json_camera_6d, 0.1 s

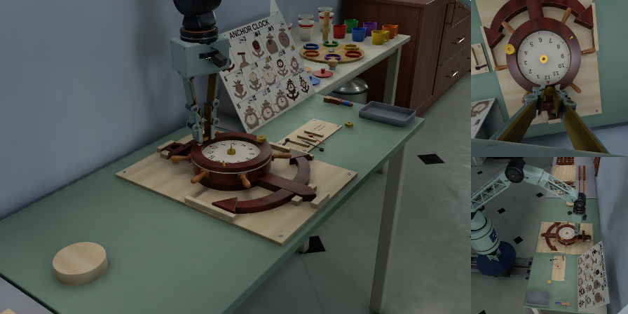R -82 -67 1352, 1 88 47, -82 28 -50, 22. Base. Camera 657, -1 -89 -46
{"arm": {"position": [-0.082, -0.067, 1.352], "rotation": [0.573, 0.377, -0.728, -0.820, 0.276, -0.502], "gripper": 0.022}, "base": [0.000, 0.000, 0.000]}

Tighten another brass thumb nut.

{"arm": {"position": [-0.080, -0.066, 1.352], "rotation": [0.253, 0.446, -0.859, -0.967, 0.130, -0.218], "gripper": 0.013}, "base": [0.000, 0.000, 0.000]}
